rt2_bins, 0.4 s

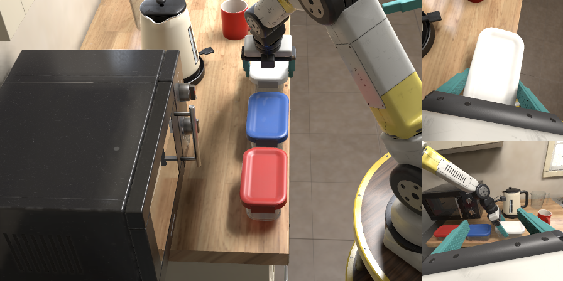R 437 -113 311, 63 75 -23, 78 -62 13, 110. L 641 38 64, 31 -31 -90, -71 -70 0, 97. Camera -299 918 1016, 60 -43 -68, -63 -77 -7

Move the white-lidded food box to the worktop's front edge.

0 128 128 128 128 128 128 0 128 128 118 127 126 128 43
